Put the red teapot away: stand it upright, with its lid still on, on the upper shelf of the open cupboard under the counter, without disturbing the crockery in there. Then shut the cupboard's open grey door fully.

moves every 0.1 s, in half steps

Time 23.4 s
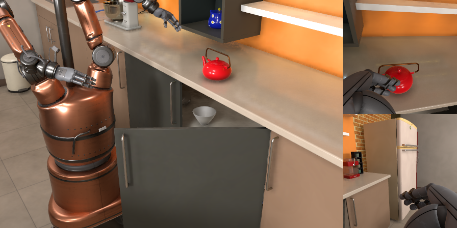C527 R417639596572557539559479422080t513490603i518589604m503590605r489590602e325583648 L500620714539565435431474433080t513510603i518411604m503411605r489410602e387581738

Lt500499500i500501500m500501500r500501500
R500500503501498502500 L508500494498504497500t500489501i500512501m500512500r500512500
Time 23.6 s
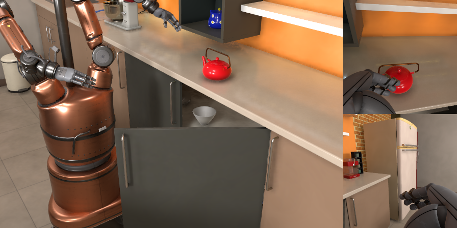C527 R417639596572557539559479422080t513490603i518589604m503590605r489590602e325583648 L500620714539565435431474433080t513510603i518411604m503411605r489410602e387581738

R498502507502494503500 L519500486494510492500i500514501
R497502510504492505500 L533500478489516486500t500486501i500513501m500512500r500512500
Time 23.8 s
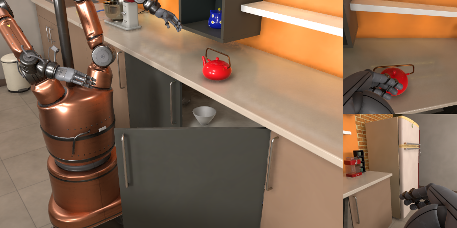C527 R416639597570557542561481423080t513490603i518589604m503590605r489590602e325583648 L502619712538562431426475437066t513501604i518423605m503421605r489421602e389581740

R496504511504490505500 L547502470486520478500t500488500i500511500m500512500r500512500
R494504512504490505500 L561506465487520472500t500488500i500511500m500512500r500512500
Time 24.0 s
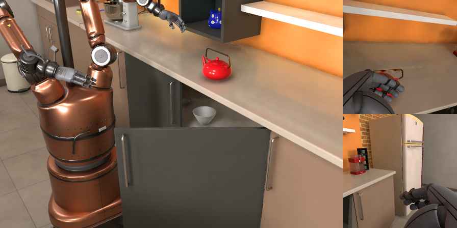C527 R416639598568558545564483425080t513490603i518589604m503590605r489590602e325583647 L508620709537554425420479444052t513493605i518430606m503428605r489427602e394581745

R496504511504490505500 L572512462489518468500t500489500i500510500m500512500r500512500
R496504511504490505500 L580528463495510466500t500489500i500505500m500511500r500511500
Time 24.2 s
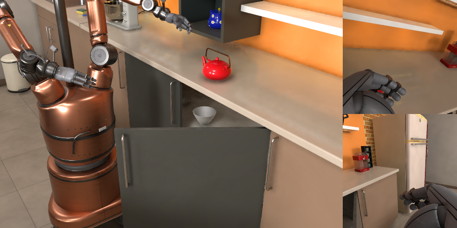C527 R415640599566558548566485427080t513490603i518589604m503590605r489590602e325583647 L514620705538549421415484449042t513489605i518434606m503433605r489433602e403581751

R496504511505490506500 L585546470505498466500t500495500i500506500m500505500r500505500
R494504509506490505500 L575556477516490471500t500497500m500504500r500504500
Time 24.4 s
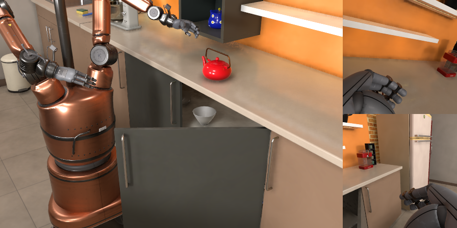C527 R415640601562559552570488430080t513490603i518589604m503590605r489590602e325584647 L526627702545545423414499448032t513483605i518438606m503439605r490439602e413580749

R494504509506490505500 L559560486525484479500i500503500m500501500e575488430
R493504510504490505500 L542560496529480486500t501491498i500506499m500504499e561494441
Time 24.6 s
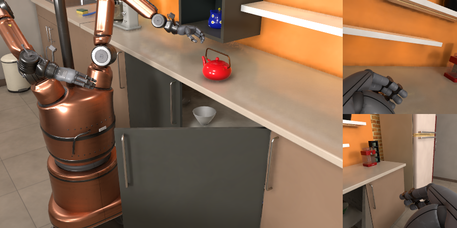C527 R414641602559559555573491432080t513490603i518589604m503590605r489590602e325584646 L532633700553549431418510444030t513483605i518440606m503440605r490440602e422578742

R494504512504490505500 L530556503533480491500t500499500i500501500m500501500
R494504512504490505500 L519550506534482495500t500499500
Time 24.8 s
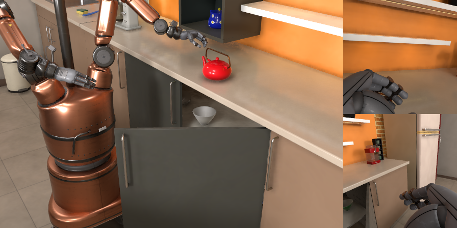C527 R413641603557559557575493434080t513490603i518589604m503590605r489590602e326584646 L534638701558554439421517441023t513478604i518443605m503442605r490440602e427578737

R496504511504490505500 L510544507535484497500i500498500
R496502511504488505500 L503540508536484498500
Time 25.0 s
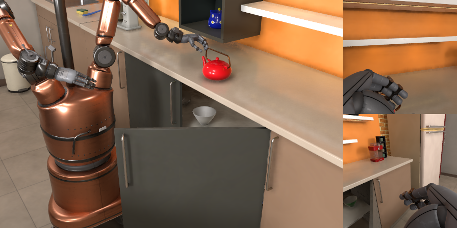C527 R413642605552559561578495438080t513490603i518589604m503590605r489590602e326584645 L536644702563562453426528439026t513480604i518441605m503441605r490440602e432579736

R496502511505488506500 L500536510536484501500
R496504511505490506500 L498532511536484501500
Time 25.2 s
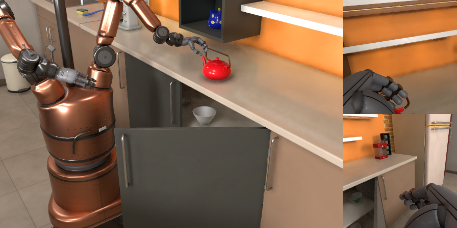C527 R412642606549559564580498440080t513490603i518589604m503590605r489590602e327584644 L536647703564566462429534438026t513480604i518441605m503441605r490440602e436580735

R494504512504490505500 L494526512536486501500
R494504512504490505500 L489522513537486503500
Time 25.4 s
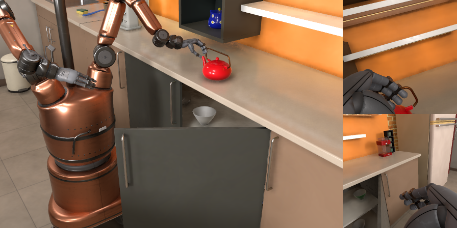C527 R411643607545559567583500444080t513490603i518589604m503590605r489590602e327584644 L535651706566572478433543440026t513480604i518441605m503441605r490440602e439581736

R494504512505490504500 L488516514537486503500
R496504511506490505500 L488512514537488503500
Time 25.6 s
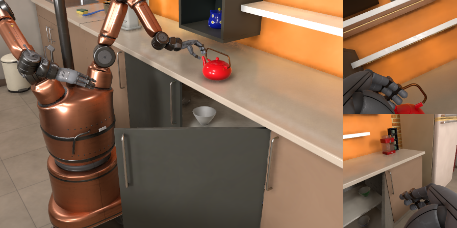C527 R411643609541559570585503447080t513490603i518589604m503590605r489590602e327585643 L534653708566575491435551443026t513480604i518441605m503441605r490440602e442582736

R496504511505490506500 L485510513537488503500
R496504511504490505500 L482506516537486503500
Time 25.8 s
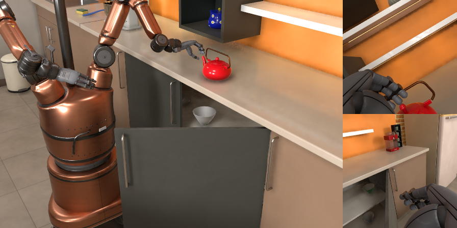C527 R410643610538558572586505450080t513490603i518589604m503590605r489590602e328585643 L532654709566575501437556446026t513480604i518441605m503441605r490440602e445583736

R496504511504490505500 L479502515536486501500
R496504511504490505500 L479496515534486502500
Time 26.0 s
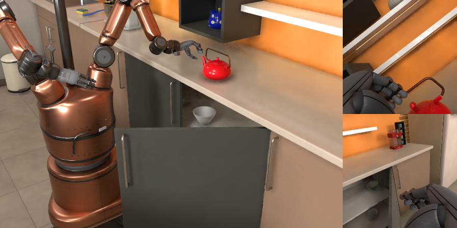C527 R409644611534558574588508454080t513490603i518589604m503590605r489590602e328585642 L530654712564574518439564452026t513480604i518441605m503441605r490440602e448585736

R494504512504490505500 L478494514535486504500
R494504512504490505500 L481494514531488502500
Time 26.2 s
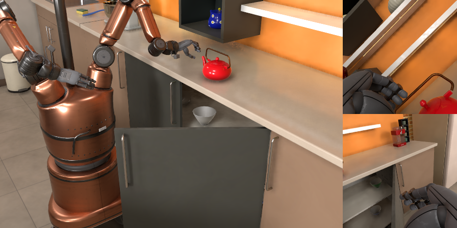C527 R409645612530558576590510457080t513490603i518589604m503590605r489590602e329585641 L527653714562572531441569458026t513480604i518441605m503441605r490440602e450586735

R497502510504492505500 L484496512524490502500
R498502507502494503500 L490496507514494502500
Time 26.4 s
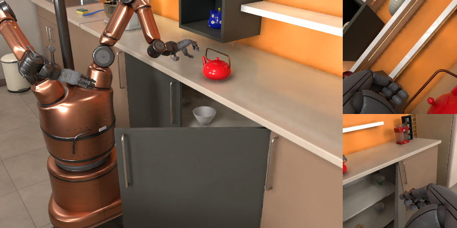C527 R408645613527557578591512460080t513490603i518589604m503590605r489590602e329586641 L526653715560570538441571461026t513480604i518441605m503441605r490440602e452587735

hold
hold
hold
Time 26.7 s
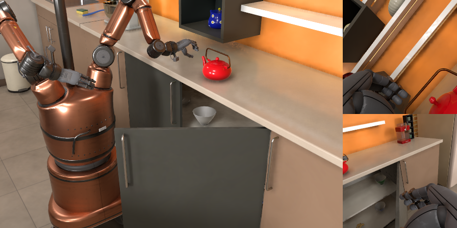C527 R408645614526557578591512461080t513490603i518589604m503590605r489590602e330586640 L525653715560570539441572462026t513480604i518441605m503441605r490440602e452587735

L502500503
L517502517500500497500
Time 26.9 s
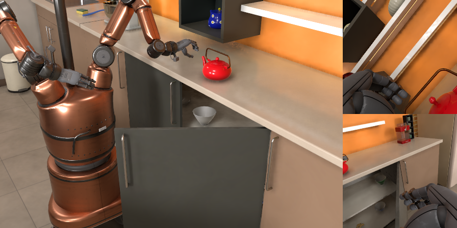C527 R408645614526557578591512461080t513490603i518589604m503590605r489590602e330586640 L526653715560570539441572462026t513480604i518441605m503441605r490440602e452587735

L537504533502500496500
L557508547502500496500
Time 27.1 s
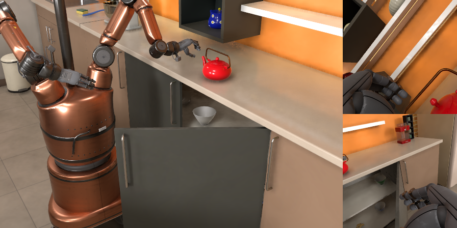C527 R408645613526557578591512461080t513490603i518589604m503590605r489590602e330586640 L529653719561569540443573463026t513480604i518441605m503441605r490440602e453587735

L571510559504502495500
L576512566504502495500e528522524
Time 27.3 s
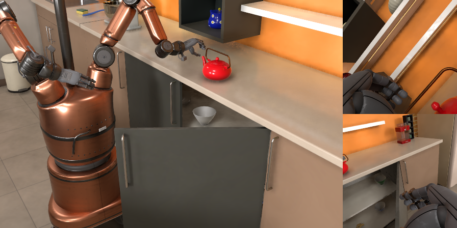C527 R408645614526557578591512461080t513490603i518589604m503590605r489590602e330586640 L537654725562567540444574464026t513480604i518441605m503441605r490440602e455589737

L576512566504502495500
L566516556504502495500
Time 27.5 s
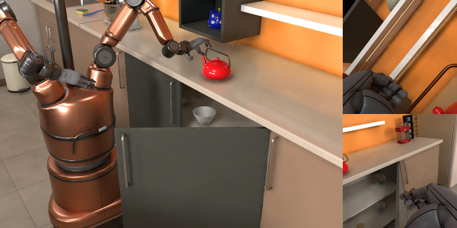C527 R408645614526557578591512461080t513490603i518589604m503590605r489590602e330586640 L545655732564566541445576465026t513480604i518441605m503441605r490440602e459592740

L552520541502502496500
L541522529
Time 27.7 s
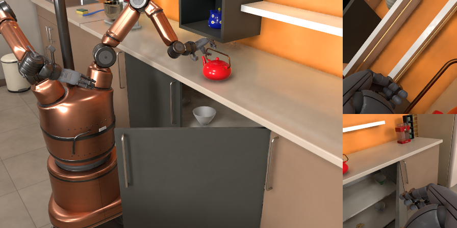C527 R408645614526557578591512461080t513490603i518589604m503590605r489590602e330586640 L551658737565564541445577466026t513480604i518441605m503441605r490440602e462595741

L531522522
L517514513
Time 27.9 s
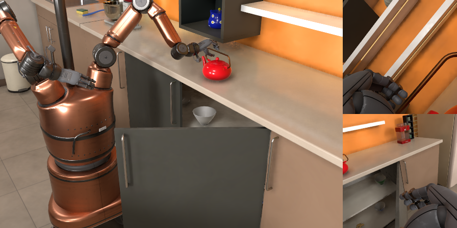C527 R408645614526557578591512461080t513490603i518589604m503590605r489590602e330586640 L554659739565564541446577466026t513480604i518441605m503441605r490440602e465597742

L505506504
hold
